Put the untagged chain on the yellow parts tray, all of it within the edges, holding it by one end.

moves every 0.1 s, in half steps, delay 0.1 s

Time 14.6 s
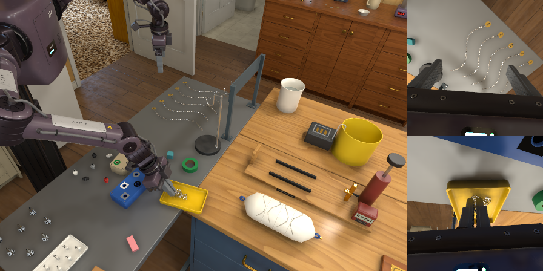C543 R482710397549587490520500598004e394607371 L463648509500600500496500600110e414565564

hold
hold
R499496503500500500526
R499494503
R498494501
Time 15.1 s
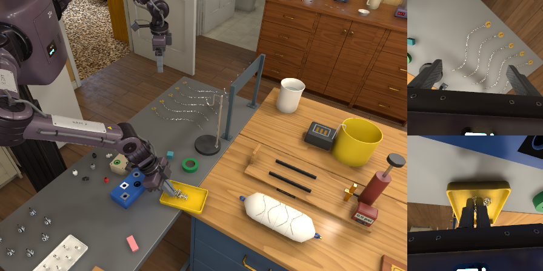C543 R482710397549587490520500598004e394607371 L463648509500600500496500600110e414565564

R496494502
R496488502
R496480502
R490466503
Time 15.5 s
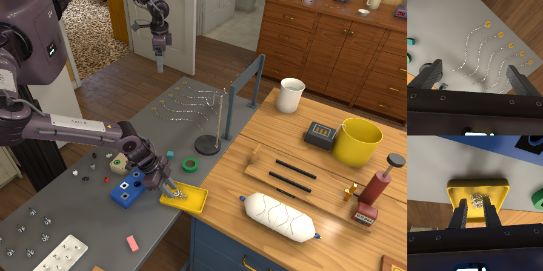C543 R482708397549587490520500598030e393607370 L463648509500600500496500600110e414565564

R482454505
R476444506
R471438506
R470442507
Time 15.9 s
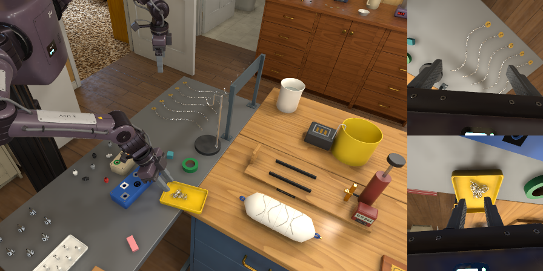C543 R477696398549587490520500598030e386604367 L463648509500600500496500600110e414565564

R472452508
R480466506
R487480505
R493490504
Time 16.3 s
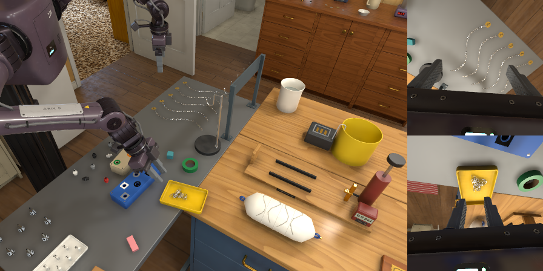C543 R473689399549587490520500598030e381603365 L463648509500600500496500600110e414565564

hold
hold
hold
hold
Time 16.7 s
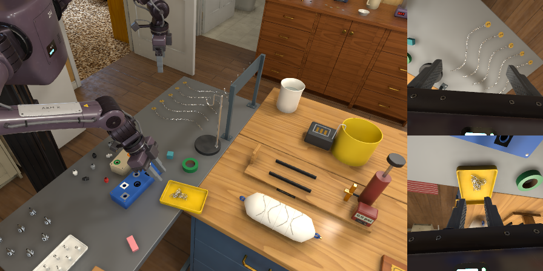C543 R473689399549587490520500598030e380603365 L463648509500600500496500600110e414565564

hold
hold
hold
hold
